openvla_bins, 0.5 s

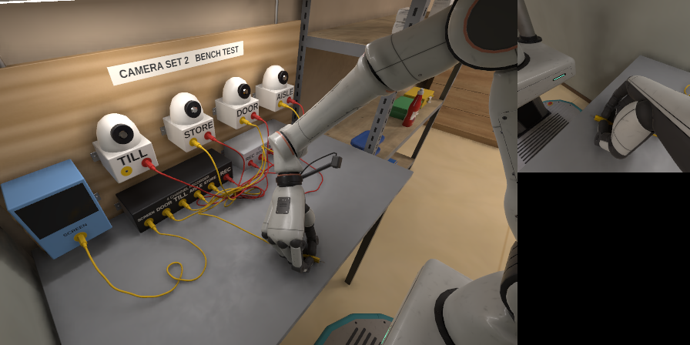R 128 217 602, 39 83 40, -46 56 -69, 0, tips 24 52 153, 26 78 156, 9 61 92, -14 58 83, -30 58 74. Base. Camera 1344, 0 -78 -63

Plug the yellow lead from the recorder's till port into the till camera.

123 117 118 135 129 127 0 128 126 129 128 130 129 128 131 126 127 129 127 128 129 126 128 128 128
